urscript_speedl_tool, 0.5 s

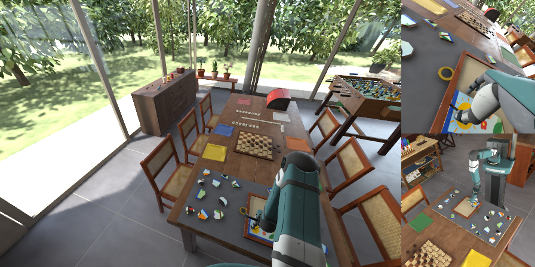R 315 943 367, -20 98 -6, 58 17 79, 31, tips 15 15 124, 14 78 126, 6 44 65. Base. Camera 1744, 0 61 80, 100 0 0

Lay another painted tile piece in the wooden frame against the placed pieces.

speedl(in_tool([-0.007, -0.016, -0.002, 0.06, 0.00, 0.05]), a=5)
rq_move(170)
set_thumb([0.000, 0.000, 0.000])
set_index([0.002, -0.002, 0.000])
set_middle([0.000, 0.000, 0.010])
set_base([0.000, 0.000, 0.000])
